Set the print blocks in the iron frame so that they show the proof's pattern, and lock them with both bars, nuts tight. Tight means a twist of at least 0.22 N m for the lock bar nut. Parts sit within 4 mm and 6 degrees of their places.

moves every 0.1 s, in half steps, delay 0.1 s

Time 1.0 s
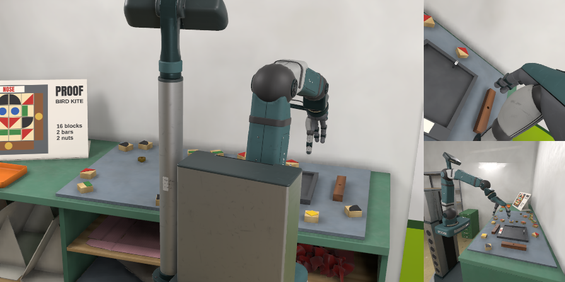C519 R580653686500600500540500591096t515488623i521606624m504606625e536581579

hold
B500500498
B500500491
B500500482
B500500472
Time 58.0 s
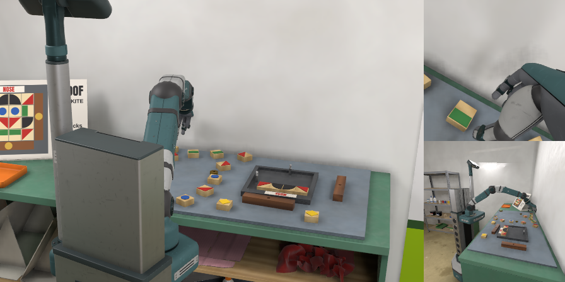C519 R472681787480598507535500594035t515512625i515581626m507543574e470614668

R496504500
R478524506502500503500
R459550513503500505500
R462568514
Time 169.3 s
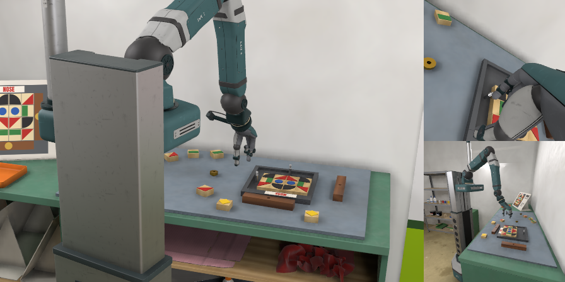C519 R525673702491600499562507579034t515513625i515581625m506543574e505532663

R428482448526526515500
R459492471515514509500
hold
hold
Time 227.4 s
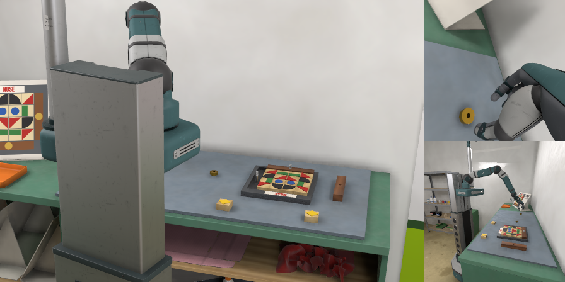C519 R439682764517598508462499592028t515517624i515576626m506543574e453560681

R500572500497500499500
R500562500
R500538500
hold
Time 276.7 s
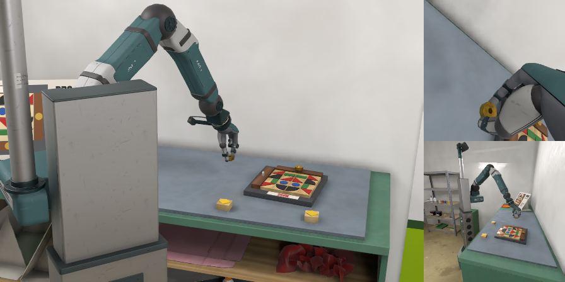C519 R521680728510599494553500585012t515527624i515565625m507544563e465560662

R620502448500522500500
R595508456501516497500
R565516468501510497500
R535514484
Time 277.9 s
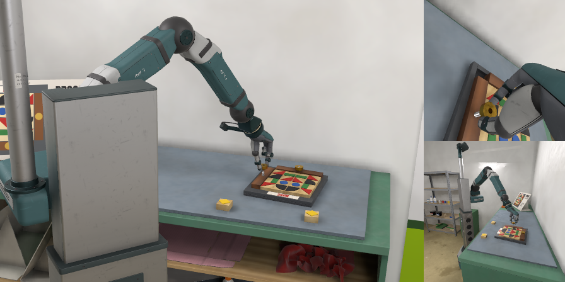C519 R545683717509599492566500575013t515527624i515565625m507545563e477567657

R500514500
R501512502
R501510502
R500508500
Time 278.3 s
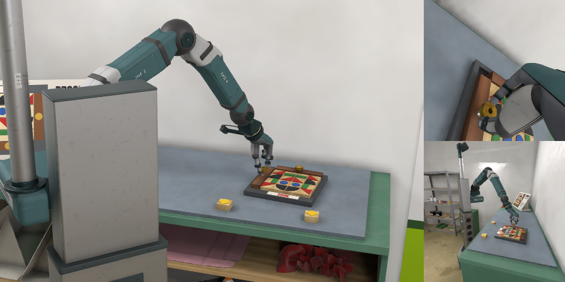C519 R545685717509599492566500575013t515527624i515565625m507545563e478569658

R499506498
hold
R500500500
hold
R500500500
R500504500
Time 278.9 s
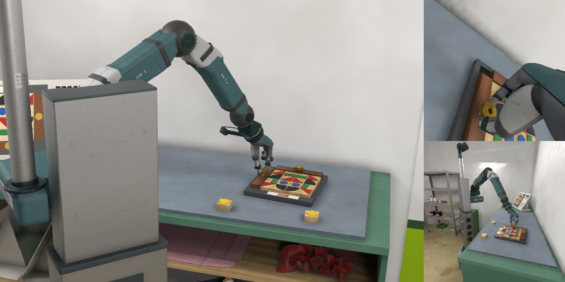C519 R545686717509599492566500575013t515527624i515565625m507545563e478570658

R500508500t500506499i501494499
R500508500t500502500i500498500
Rt500499500i500501500
Rt500497500i500503500
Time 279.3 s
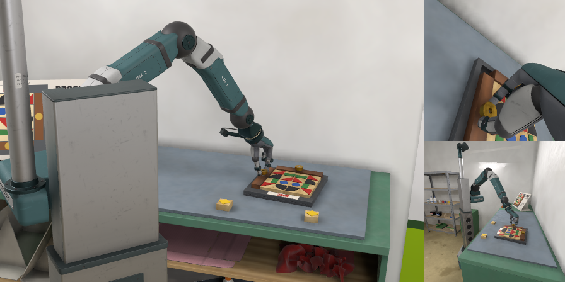C519 R545687718509599492566500575013t515527624i515565626m507545563e478571658

Rt500495500i500505500
Rt500494500i500507500m500499505
Rt500497500i500505500m500499506
Ri500502500m499500507
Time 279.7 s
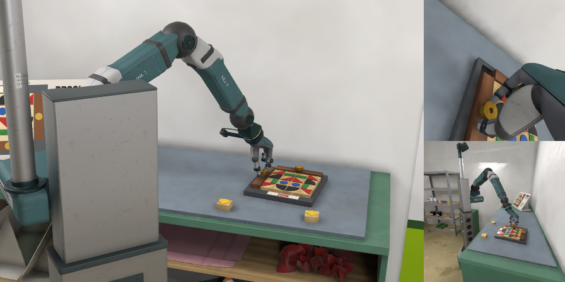C519 R545688717509599492566500575020t515522624i515570626m507544564e478571658

Rm499500506
Rm500500505
Rm500499503
Rm500500502
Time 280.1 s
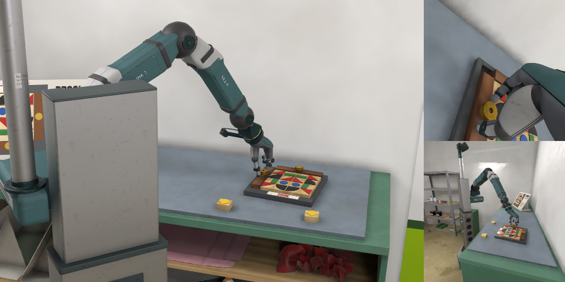C519 R545688717509599492566500575022t515521624i515573626m506544572e478571658

hold
R499500498500502500500t500495500i500505500
R496500493505508504500t500488500i500512500m500500501
R491502489510516508500
R490504487511520510500
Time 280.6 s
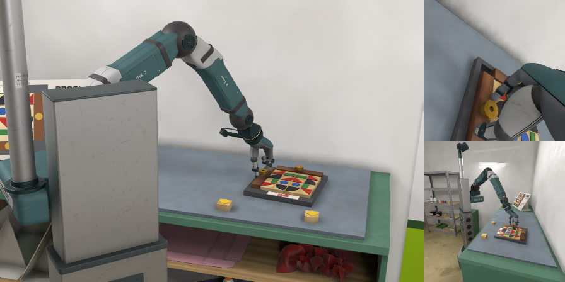C519 R545688717507600494569500573033t515514625i515580626m506543574e478570658

R491504485510518508500
R493502474505510504500
R494502464500504500500
R489500462497500499500
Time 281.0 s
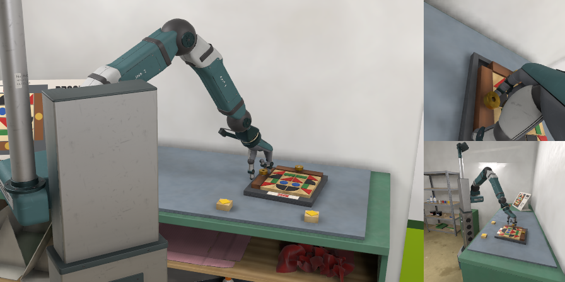C519 R543688713502600499576499565040t515509624i515585626m506543574e478569657

R481500469i500498500
R471500480
R464500491501500502500i501493500
R463500509502500503500i503492500
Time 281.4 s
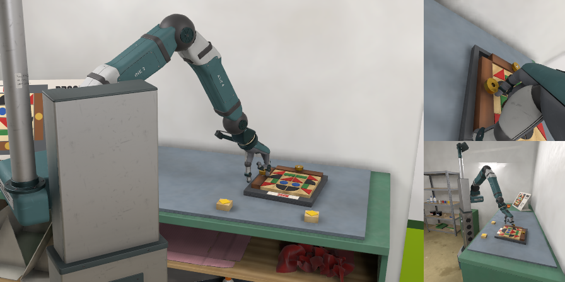C519 R539688707502600498576499565042t515509624i512589625m506543574e478565654

R469500526502498503500i504492500
R484502538i504497500
R500502542501498502500i503503501
R516502535i502507501
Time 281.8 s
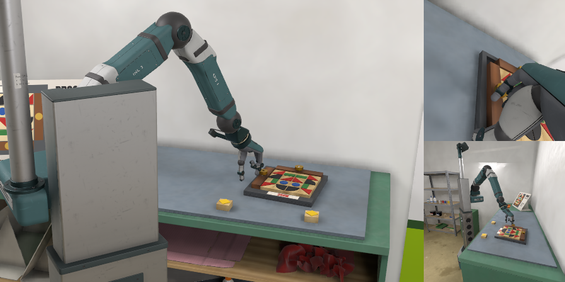C519 R534688711501600500576500565035t515509624i516575625m506543574e476564656

R527502525i500510501
R534502510499500498500i499512500
R536500494498500497500i499511500
R529500475i498510500
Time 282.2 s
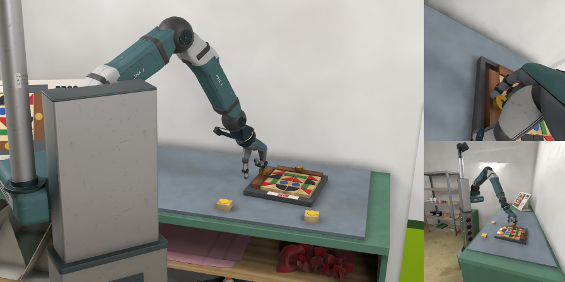C519 R539689715501600500576500566039t515509624i519583626m506543574e477567658

R518500463496502498500
R498498466i498500500
R483500473i497497500
R474500481i498495500
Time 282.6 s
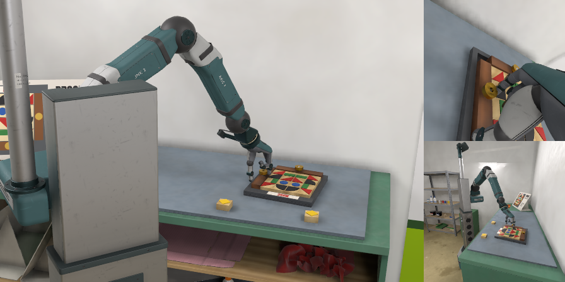C519 R541688709502600498576500565044t515509624i516592625m506543574e478567655

R467500492501498502500i499491500
R465500508i502489500
R468500524502498503500i504489501
R480502540502498503500i503494500
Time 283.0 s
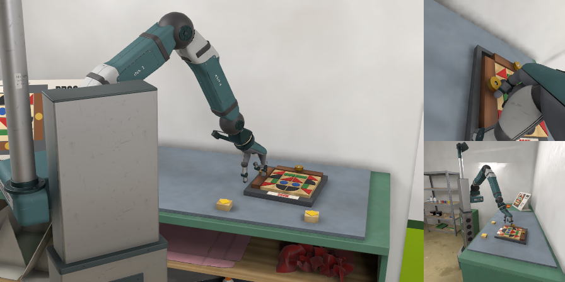C519 R536688707501600499576500565039t515509624i513582625m506543574e477564654

R497502544i503500501
R516502537i502505500
R527502525i501509501
R534502510499500498500i499512501
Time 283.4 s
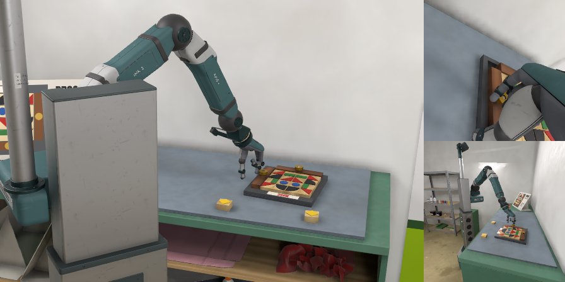C519 R536688714500600500576500565034t515509624i517574625m506543574e476566657

R538500493i498513500
R532500476498502497500i498511500
R519500462i498505499
R499498463498500497500i497501500
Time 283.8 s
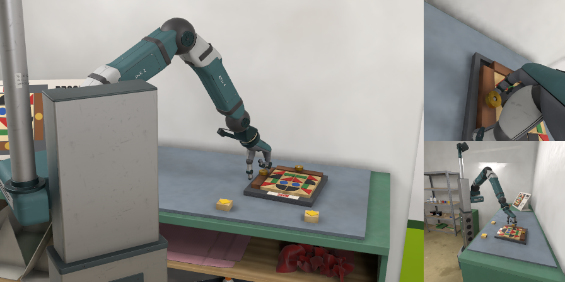C519 R542689712502600499576500565042t515509624i517589625m506543574e478568657

R482500471i497498500
R473500483500500500500i498496500
R468500494501500502500i501493500
R467500508502500503500i502491501
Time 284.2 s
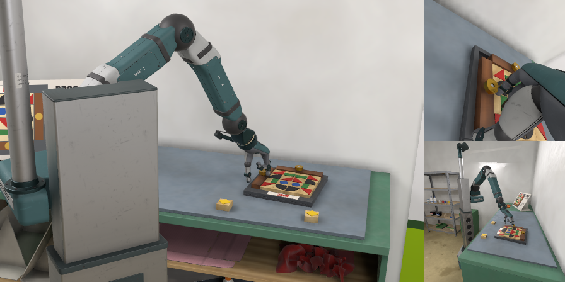C519 R539688707503600498576499565044t515509624i512592624m506543574e478565654

R468500524502498503500i503491501
R480500540i504494501
R496502547501498502500
R516502537i502505500
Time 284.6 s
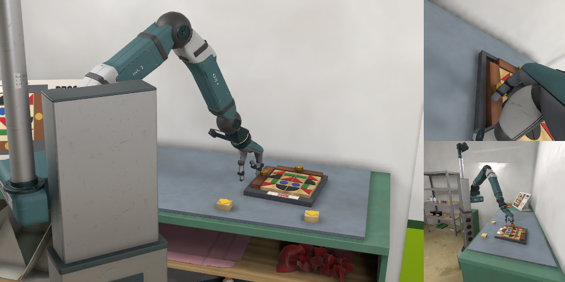C519 R534688711501600500576499565036t515509624i515576625m506543574e476564656

R527502525i501509500
R534502510497500499500i499511500
R537500496i499512500
R529500489499502498500i498511500
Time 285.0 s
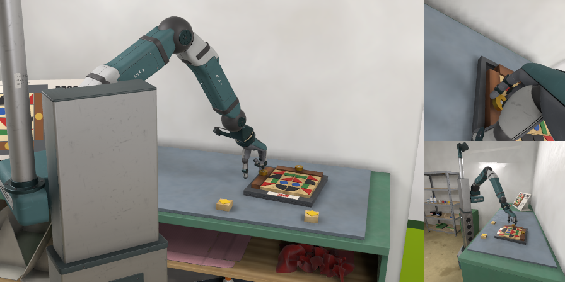C519 R539689715501600499575500566038t515509624i519581626m506543574e477567658

hold
Ri497501500
Ri498497500
R501500497i499496500
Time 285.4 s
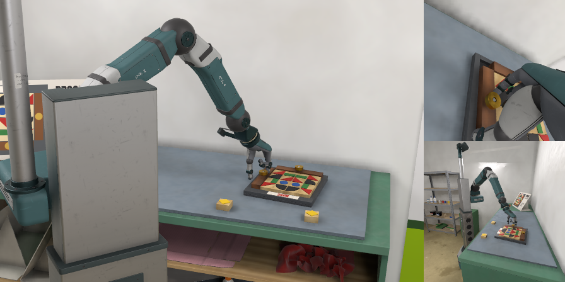C519 R542689714501600499576500565042t515509624i515589625m506543574e478568657

R505498485499500498500i500496500
R506498471496500498500
R496498467i500496500
R484500470i500496500
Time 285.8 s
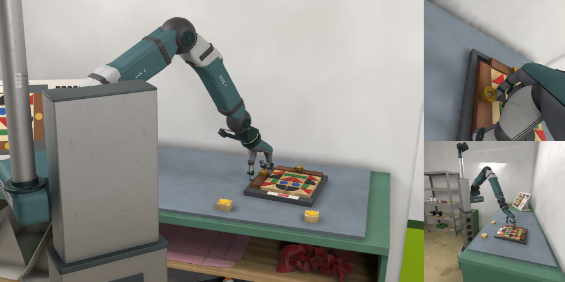C519 R543688710502600498576500565041t515509624i515586625m506543574e478567656

R472500482
R465500493501500502500i501495500
R467500511
R472500524504498502500
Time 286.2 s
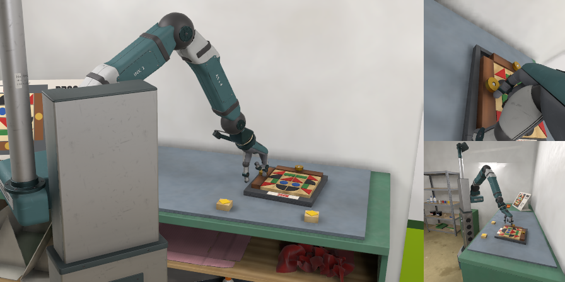C519 R537688706502600498576500564039t515509624i514583625m506543574e477564654

R486500534i502500501
R501502539i502504501
R516502535501500502500i502507501
R527502525i501511500
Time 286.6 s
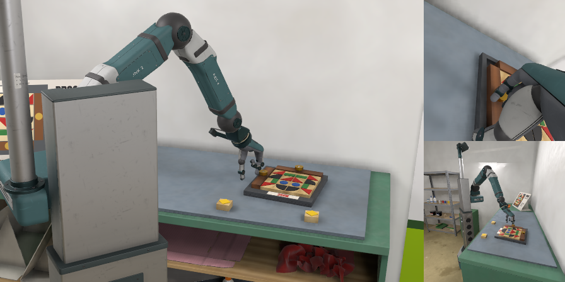C519 R535688712501600500576499565034t515509624i516574625m506543574e476565656

R535502511499500498500i499515500
R538502498i499517500
R530500488499502498500i496515499
hold
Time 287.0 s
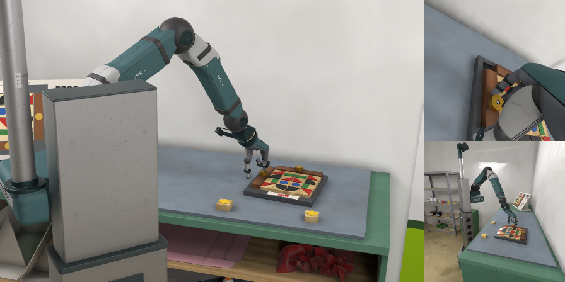C519 R541689714501600499576499565041t515509624i518588626m506543574e477568657

Ri498498500
Ri499494501
R501500497i500493501
R496500482497500499500i500496500
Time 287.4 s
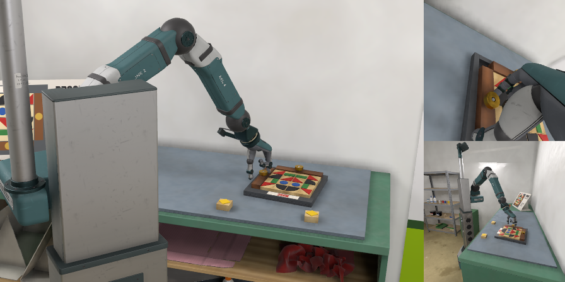C519 R542688713502600499576499565042t515509624i515588625m506543574e478568657

R488500465i500496500
R470500459i500494500
R461500463i501491500
R494500478497498499500i502488501
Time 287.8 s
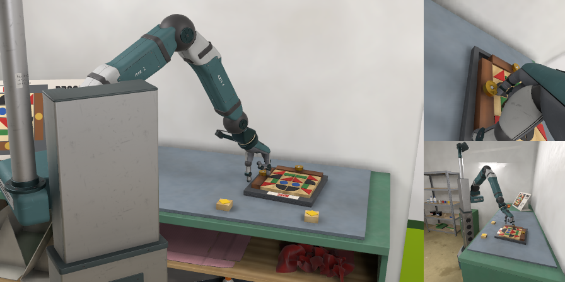C519 R539688707502600498576500565043t515509624i512592625m506543574e478565655

R535500500496498498500i503491500
R545502531500500500500i501500500
R524502551504500502500i500503500
R493498527
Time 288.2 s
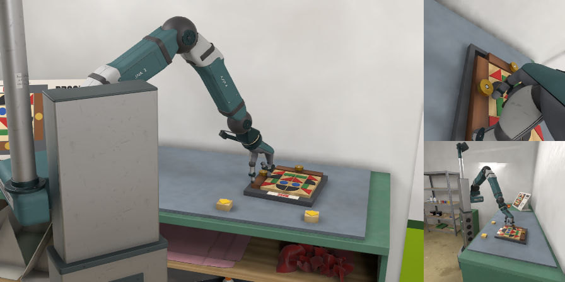C519 R544689709502600498576500565038t515509624i516581625m506543574e479567654

R474498485500500500500
R461500463
R456502463
R492502479497498499500i502492501
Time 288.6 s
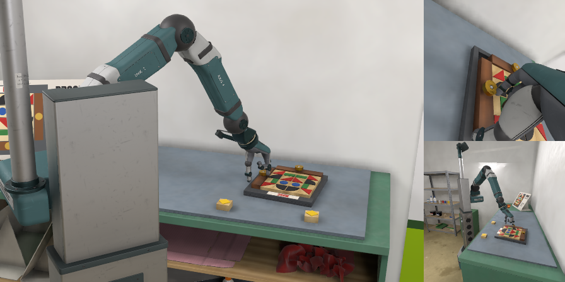C519 R539688707502600498576500565043t515509624i513591625m506543574e478565654

R535500500496498498500i502493501
R545500531500500500500i500498500
R524500551504500502500i500501500
R493498527
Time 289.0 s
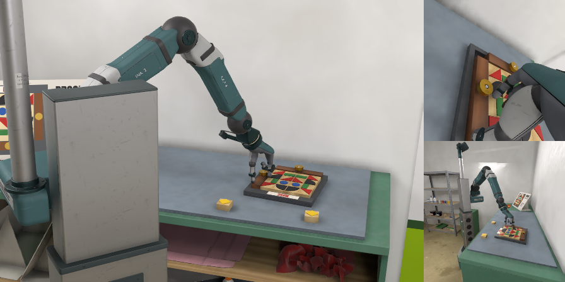C519 R544688709502600497576500565039t515509624i515583626m506543574e479567654

R474500485500500500500
R459500464
R458500465i501496500
R492500479497500499500i502491501
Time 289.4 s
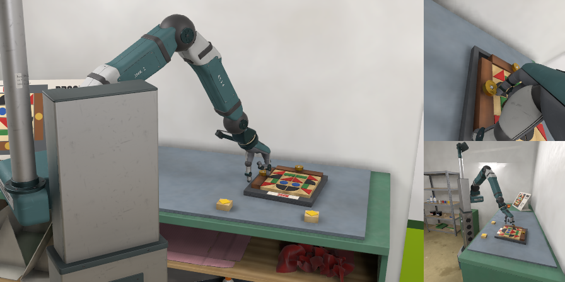C519 R539688707502600498576499565043t515509624i513591625m506543574e478565655

R534500498496498498500i503492500
R545502531500498500500i500498500
R524502551i500501500
R493498527
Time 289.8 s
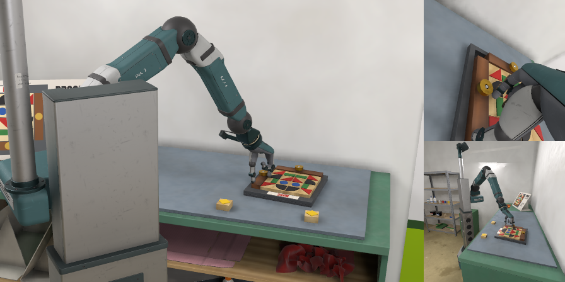C519 R544689709502600497576500565039t515509624i515582625m506543574e479567654

R474498485
R459498464
R455500464
R492502479497500499500i502491501
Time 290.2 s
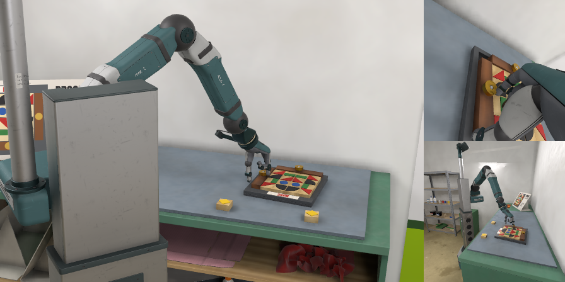C519 R539688707503600498576499565043t515509624i513591625m506543574e478565654

R535502500i502492501
R545502531i500499500
R524500551502500503500
R493498527503500501500
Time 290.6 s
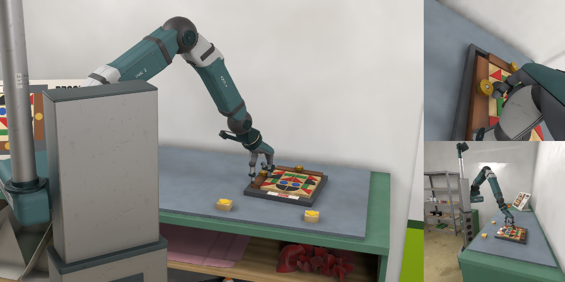C519 R544689709502600497576500565039t515509624i515583626m506543574e479567654

R474498485
R461498463
R456500463
R492502479497500499500i502492501
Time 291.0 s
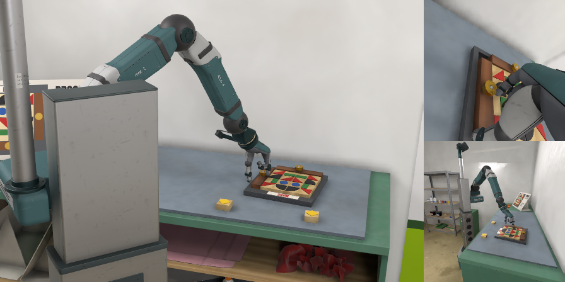C519 R539688707502600498576499565043t515509624i513590625m506543574e478565654

R535502500496498498500i503493500
R545502531498500501500i501499500
R526500554502500503500i500501500
R505498546
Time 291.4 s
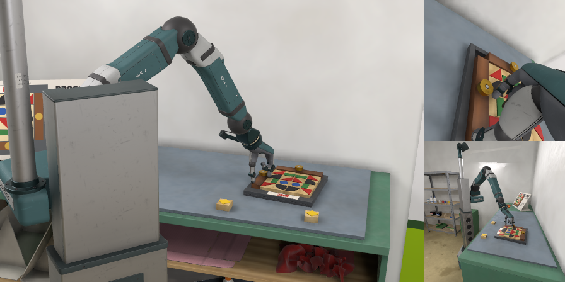C519 R544689709502600497576500565039t515509624i516583625m506543574e479567654

R498498520
hold
hold
hold
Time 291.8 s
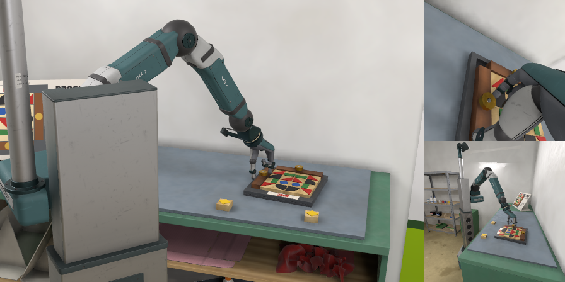C519 R544688713502600498576500565039t515509624i515584626m506543574e479569657

R487500482
R474500465
R461500458
R456502463
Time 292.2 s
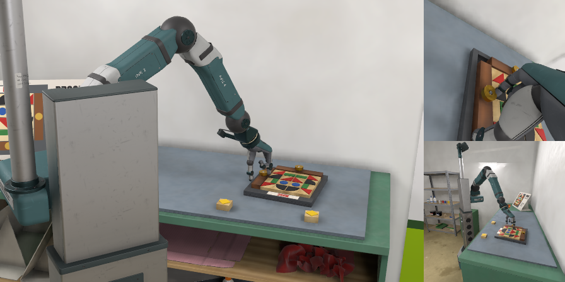C519 R541688709502600498576499565043t515509624i514591625m506543574e478567655

R492500479497498499500i502490501
R535500500496498498500i503491501
R545502531500500500500i501498500
R524502551502500503500i500501500
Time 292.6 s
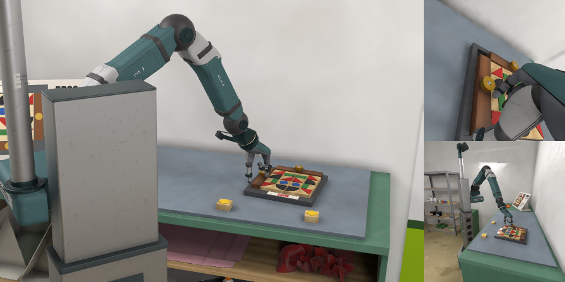C519 R542688706503600497576500565039t515509624i515582626m506543574e478565654

R493498527
R474498485
R461498463
R456500463
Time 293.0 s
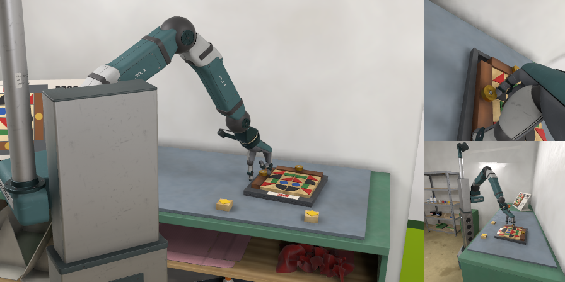C519 R541688709502600498576500565043t515509624i514590625m506543574e478567655

R492500479499500498500i502491501
R534502498496498498500i503492500
R545502531498498501500i501498500
R522502552502500503500i500501500
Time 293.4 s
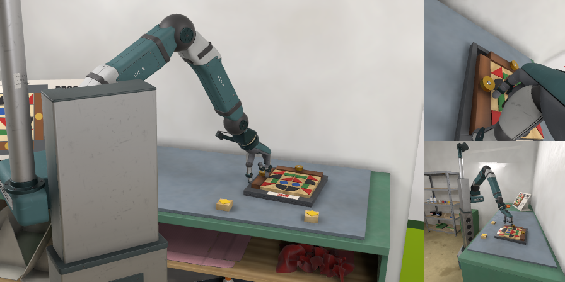C519 R542689706503600497576500565039t515509624i515582625m506543574e478565654

R493498527
R474498485502500499500
R461498463
R455500464i501496500
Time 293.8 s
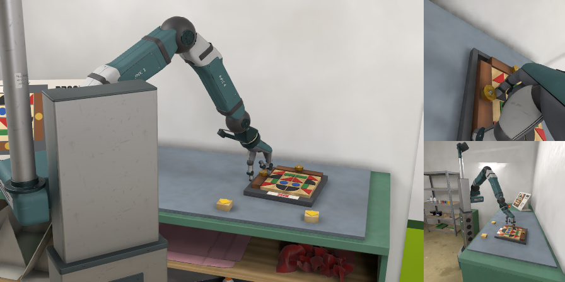C519 R541688709502600498576500565043t515509624i514590625m506543574e478567655

R492500479497500499500i502491501
R535500500496498498500i503492500
R545502531500498500500i500498500
R526502554502500503500i500501500
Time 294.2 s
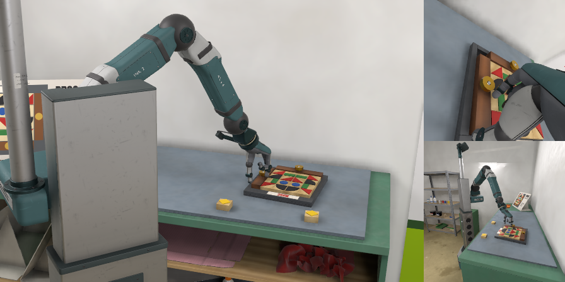C519 R543688706503600497576500565039t515509624i515582625m506543574e478565654

R505498546
R498498520
R498500504502500499500
hold
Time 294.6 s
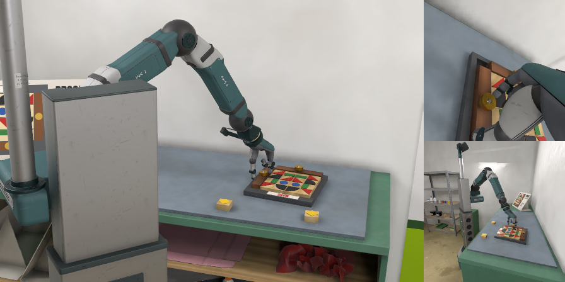C519 R544688714501600498576500565039t515509624i515584626m506543574e479569657

hold
hold
R489500481
R474500465499500498500
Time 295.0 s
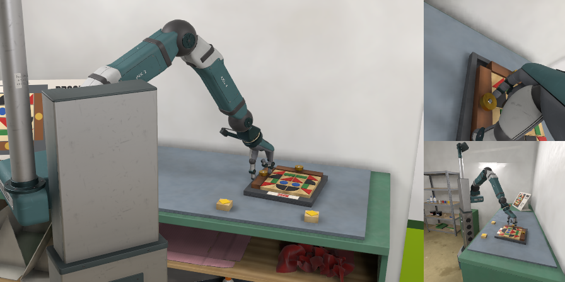C519 R544689714502600498576500565039t515509624i515584626m506543574e479569657

R459498460
R456500463
R492502479497500499500i502488501
R532502499i503488501
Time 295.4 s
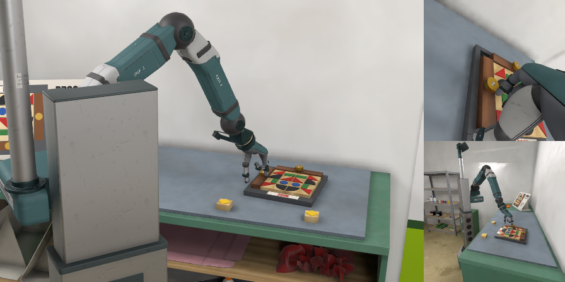C519 R537689705503600498576499565042t515509624i514588625m506543574e477564654

R545502531i501497500
R526500554502498503500i500501500
R505498546i500503500
R499498522
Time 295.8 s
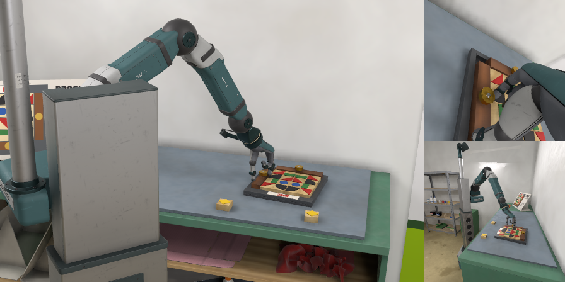C519 R544689713502600498576500565039t515509624i515583625m506543574e479568656

hold
hold
hold
hold
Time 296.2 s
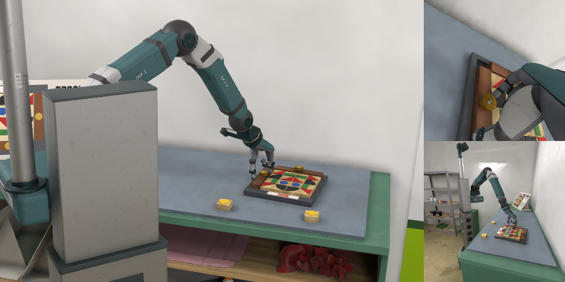C519 R544689714502600498576500565040t515509624i515584625m506543574e479569657

R487500480
R473500463
R461498458500500500500
R458500465i501494500
